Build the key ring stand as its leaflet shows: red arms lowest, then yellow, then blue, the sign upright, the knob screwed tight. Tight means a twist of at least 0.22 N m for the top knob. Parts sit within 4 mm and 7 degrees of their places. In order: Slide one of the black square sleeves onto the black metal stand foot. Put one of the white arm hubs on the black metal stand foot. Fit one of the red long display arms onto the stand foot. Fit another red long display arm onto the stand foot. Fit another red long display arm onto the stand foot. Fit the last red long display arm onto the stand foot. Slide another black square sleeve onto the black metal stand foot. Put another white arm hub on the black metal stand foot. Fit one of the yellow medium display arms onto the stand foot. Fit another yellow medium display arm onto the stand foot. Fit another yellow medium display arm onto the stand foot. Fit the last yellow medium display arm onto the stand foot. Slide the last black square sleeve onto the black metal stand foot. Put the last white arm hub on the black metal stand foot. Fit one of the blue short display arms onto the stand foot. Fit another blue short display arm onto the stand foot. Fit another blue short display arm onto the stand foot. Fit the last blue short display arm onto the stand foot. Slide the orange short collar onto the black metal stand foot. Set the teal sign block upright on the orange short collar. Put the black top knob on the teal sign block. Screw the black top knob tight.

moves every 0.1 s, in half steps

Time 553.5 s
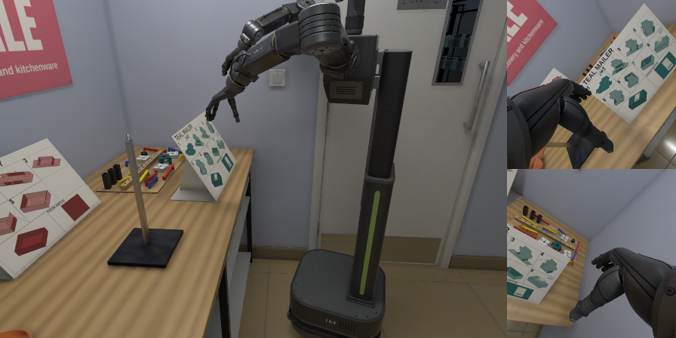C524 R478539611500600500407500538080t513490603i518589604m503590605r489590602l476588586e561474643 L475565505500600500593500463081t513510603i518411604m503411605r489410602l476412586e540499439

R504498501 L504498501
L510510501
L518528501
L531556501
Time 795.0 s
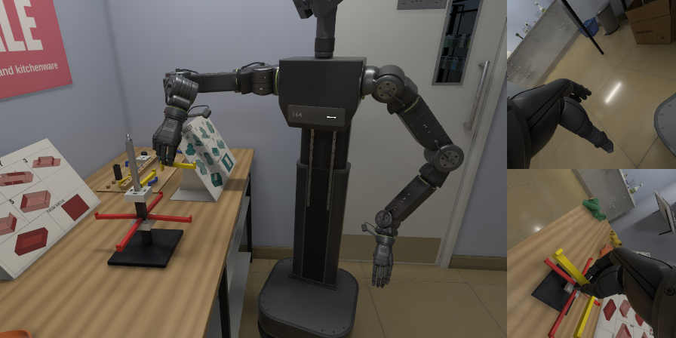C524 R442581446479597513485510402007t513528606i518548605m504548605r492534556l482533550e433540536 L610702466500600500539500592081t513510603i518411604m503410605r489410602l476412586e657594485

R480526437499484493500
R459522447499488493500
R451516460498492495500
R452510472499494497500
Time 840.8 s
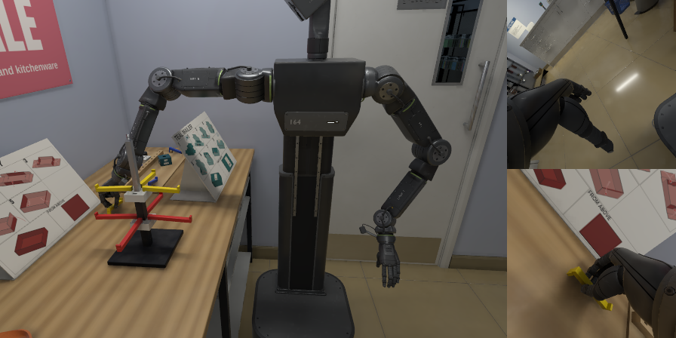C524 R369641492500600506400500496007t513528605i518548605m503547605r492534556l482533550e425537523 L615702465500600500509500600081t513510603i518411604m503410605r489410602l476412586e655594498

R500442496496488500500
R498440486492476500500
R494436474490466502500
R490436460488458502500
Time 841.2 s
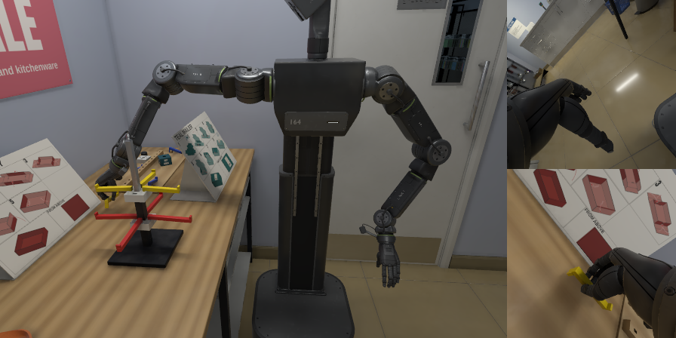C524 R368631490500600503401500486007t513528605i518548605m503547605r492534556l482533550e427533529 L616702465500600500509500600081t513510603i518411604m503410605r489410602l476412586e655594498

R490436448488454504500
R490438438488452504500
R492440432490450506500
R494444428490450508500
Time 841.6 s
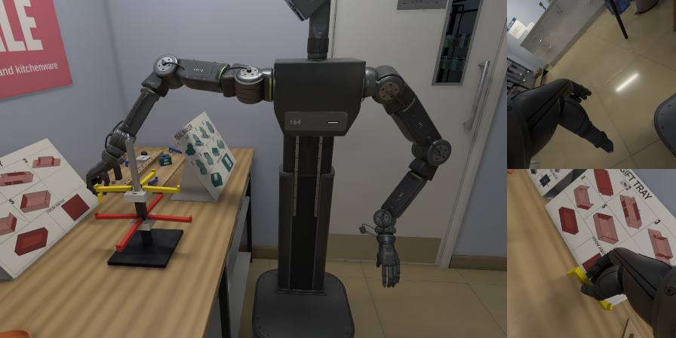C524 R366622481498600497408497461007t513528605i518548605m503547605r492534556l482533550e428528530 L616702465500600500509500600081t513510603i518411604m503410605r489410602l476412586e655594498

R498448426492450508500
R500450424492450508500
R502450424492450510500
R506452422492450510500
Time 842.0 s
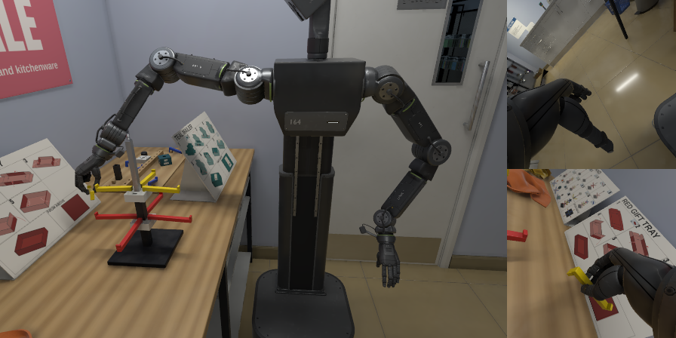C524 R365614469495600492423491437007t513528605i518548605m503547605r492534556l482533550e426522523 L615702465500600500509500600081t513510603i518411604m503410605r489410602l476412586e655594498

R508454422492452510500
R514456422494452510500
R518456422494452510500
R520458424494450512500
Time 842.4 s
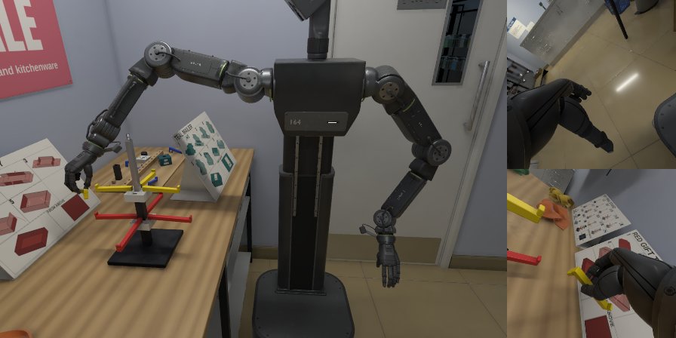C524 R367606456492599487443484420007t513528605i518548605m503547605r492534556l482533550e425517515 L615702465500600500509500600081t513510603i518411604m503410605r489410602l476412586e655594498

R522458424494450512500
R526458426496450512500
R528460428496452512500
R530462432496454512500
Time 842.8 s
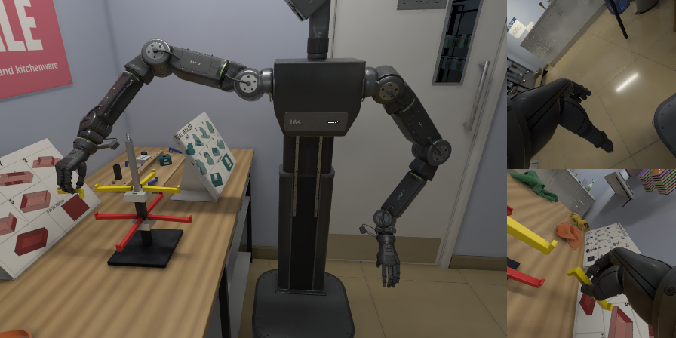C524 R370600444489598482468480407007t513528605i518548605m503547605r492534556l482533550e425516510 L615702465500600500509500600081t513510603i518411604m503410605r489410602l476412586e655594498

R532464436496456512500
R530468444496460510500
R528472454498466508500
R520480470498476506500
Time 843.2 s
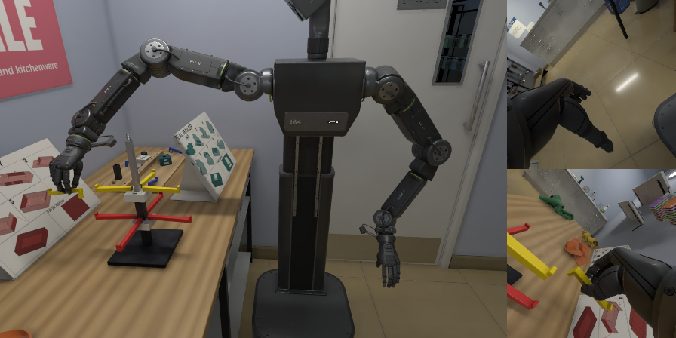C524 R374595434488597478491477403007t513528605i518548605m503547605r492534556l482533550e425516506 L616702465500600500509500600081t513510603i518411604m503410605r489410602l476412586e655594498

hold
hold
hold
hold
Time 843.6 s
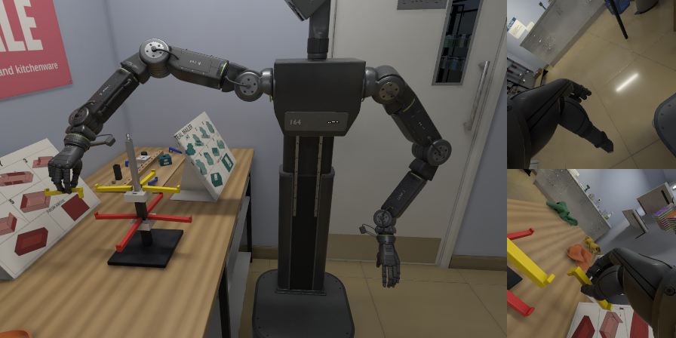C524 R375594432488597477497476403007t513528605i518548605m503547605r492534556l482533550e425516505 L615702465500600500509500600081t513510603i518411604m503410605r489410602l476412586e655594498

R512490488500490502500
R520484474498480506500
R532476460498468510500
R542470452498462512500
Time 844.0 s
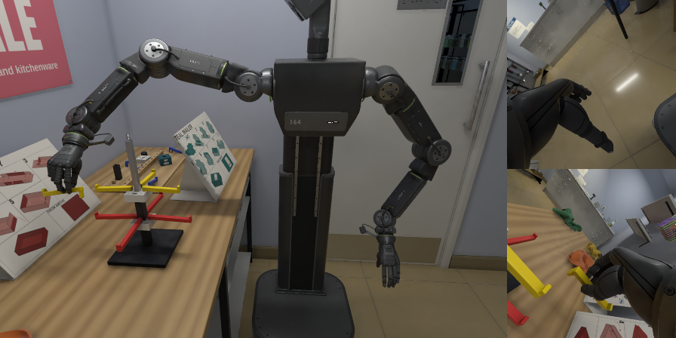C524 R378592427487596475509476403007t513528605i518548605m503547605r492534556l482533550e424516504 L615702465500600500509500600081t513510603i518411604m503410605r489410602l476412586e655594498

R550468448500456512500
R554468448500454512500
R556468450500452514500
R558468452498452514500
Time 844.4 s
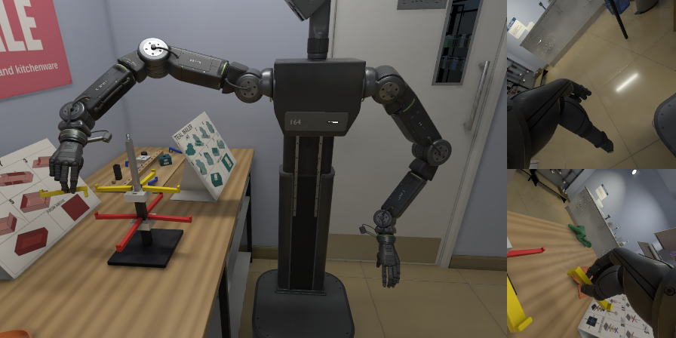C524 R386587419487595472535478409007t513528605i518548605m503547605r492534556l482533550e425515500 L616702465500600500509500600081t513510603i518411604m503410605r489410602l476412586e655594498

R562470456500452514500
R566472460500452512500
R568474464500452514500
R568474468502452514500
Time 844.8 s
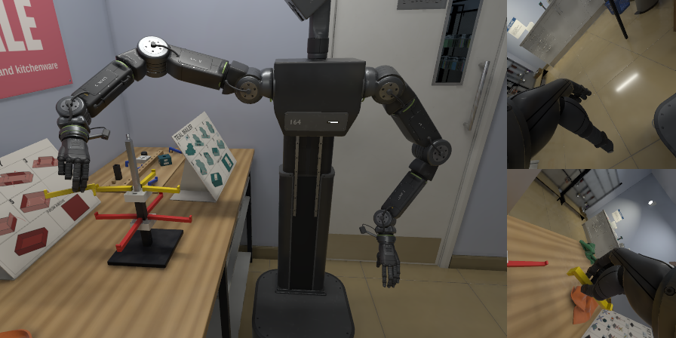C524 R396583412488594469559482421007t513528605i518548605m503547605r492534556l482533550e425514497 L615702465500600500509500600081t513510603i518411604m503410605r489410602l476412586e655594498

R570476474502452514500
R570480480504452512500
R570484486504450512500
R570486492504452512500
